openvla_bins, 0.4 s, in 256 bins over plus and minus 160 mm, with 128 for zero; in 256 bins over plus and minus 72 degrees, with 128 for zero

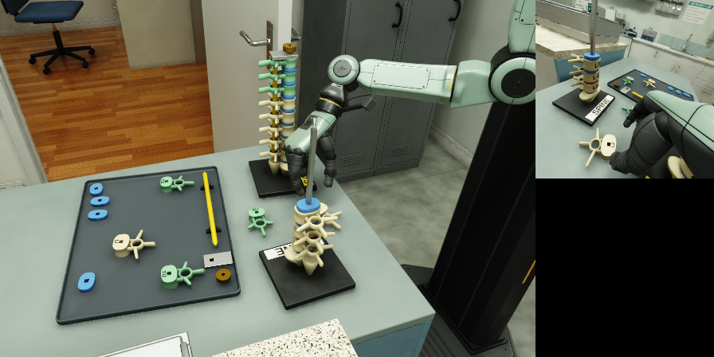R 106 14 987, 14 94 32, -90 26 -35, 35, tips 19 19 148, 20 93 150, 8 52 89, -13 48 79. Base. Camera 686, 0 -80 -60

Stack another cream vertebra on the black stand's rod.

134 150 129 128 125 126 77 128 128 128 128 128 128 128 128 128 128 128 128 128 128 128
